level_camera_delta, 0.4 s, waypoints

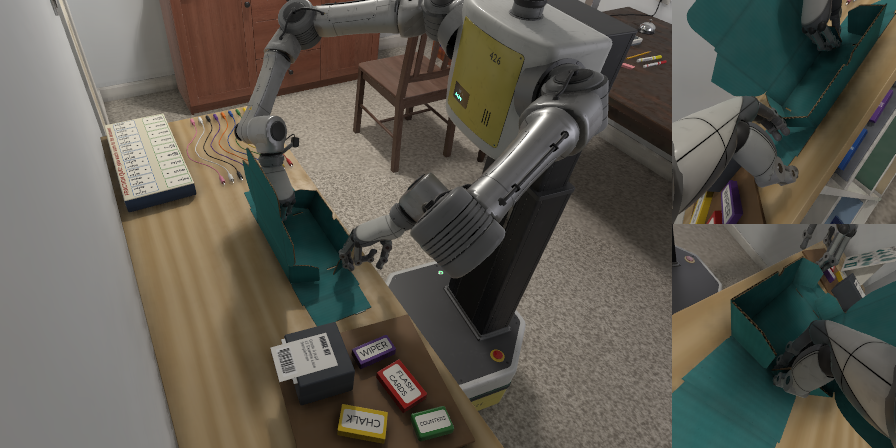R -131 892 964, -23 97 5, 49 17 -86, 0, tips 17 40 134, 25 53 134, 6 53 134, -11 47 60. L 96 850 758, -4 99 -13, 100 6 8, 51, tips 13 -17 134, 26 -84 135, 7 -85 135, -11 -43 71. Base. Camera 911, 2 69 72, 100 -3 0

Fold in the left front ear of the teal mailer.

R500505502500500500500t513530486i498492497m499493496r500499500 L466496527506478504499t500500500i500500500m500500500r501500500
